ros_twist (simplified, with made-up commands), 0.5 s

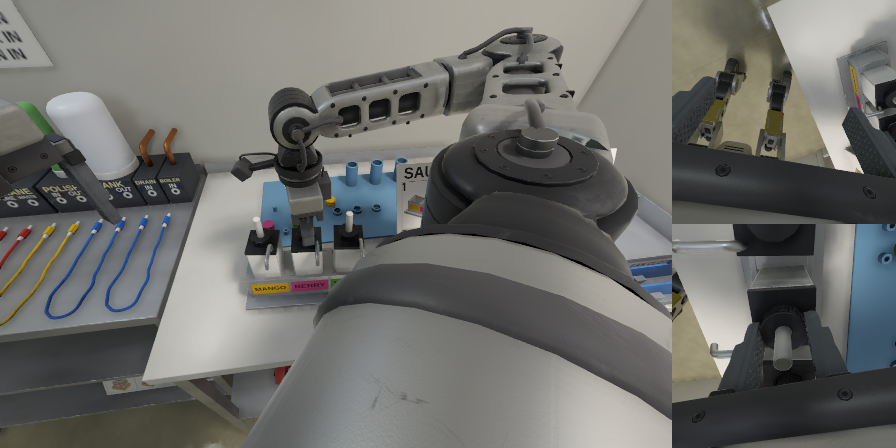R 296 -344 167, 0 0 -100, 68 -73 0, 35. L 396 -78 335, 0 0 -100, 0 -100 0, 110. Base. Head -61 46. Camera 80 -70 536, 34 -61 -72, -87 -49 0

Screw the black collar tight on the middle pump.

right_twist: {linear: {x: 0.000, y: 0.000, z: 0.000}, angular: {x: 0.00, y: 0.00, z: -1.14}}
right_gripper: {position: 0.025}
left_twist: {linear: {x: 0.000, y: 0.000, z: 0.000}, angular: {x: 0.00, y: 0.00, z: 0.00}}
left_gripper: {position: 0.110}
cmd_vel: {linear: {x: 0.000, y: 0.000}, angular: {z: 0.000}}
head: {pan: 0.00, tilt: 0.00}
